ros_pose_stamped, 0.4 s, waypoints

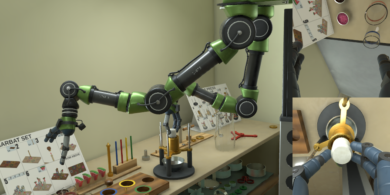R 461 -45 218, 0 0 -100, -23 -97 0, 30, tips 0 -24 145, 12 24 146, -12 23 147. L 728 506 275, 47 14 -87, -80 49 -35, 126, tips 0 75 145, 12 -74 147, -12 -74 147. Base. Camera -213 1584 744, 44 -88 -20, -90 -43 -5
right_pose: {position: {x: 0.4608, y: -0.0447, z: 0.2183}, orientation: {x: -0.993, y: 0.118, z: 0.000, w: 0.000}}
right_gripper: {position: 0.0305}
right_thumb: {thumb_x: 0.0000, thumb_y: -0.0243, thumb_z: 0.1452}
right_index: {index_x: 0.0115, index_y: 0.0236, index_z: 0.1463}
right_middle: {middle_x: -0.0115, middle_y: 0.0229, middle_z: 0.1467}
left_pose: {position: {x: 0.7280, y: 0.5059, z: 0.2752}, orientation: {x: -0.501, y: 0.828, z: -0.063, w: 0.245}}
left_gripper: {position: 0.1261}
left_thumb: {thumb_x: 0.0000, thumb_y: 0.0752, thumb_z: 0.1454}
left_index: {index_x: 0.0115, index_y: -0.0741, index_z: 0.1465}
left_middle: {middle_x: -0.0115, middle_y: -0.0741, middle_z: 0.1465}
base: {forward: 0.0000, left: 0.0000, turn_left: 0.000}

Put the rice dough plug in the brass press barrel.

right_pose: {position: {x: 0.4605, y: -0.0451, z: 0.2074}, orientation: {x: -0.993, y: 0.118, z: 0.000, w: 0.000}}
right_gripper: {position: 0.0158}
right_thumb: {thumb_x: 0.0000, thumb_y: -0.0212, thumb_z: 0.1445}
right_index: {index_x: 0.0115, index_y: 0.0208, index_z: 0.1456}
right_middle: {middle_x: -0.0115, middle_y: 0.0191, middle_z: 0.1457}
left_pose: {position: {x: 0.7280, y: 0.5060, z: 0.2752}, orientation: {x: -0.501, y: 0.828, z: -0.063, w: 0.245}}
